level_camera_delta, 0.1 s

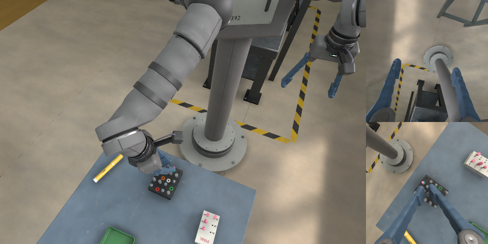R -47 622 263, 32 94 13, 36 1 -93, 9. L 384 504 471, 0 100 0, -95 0 31, 124. Camera 734, 0 83 56, 100 0 0

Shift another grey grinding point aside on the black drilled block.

R489519496500500500499 L500500500
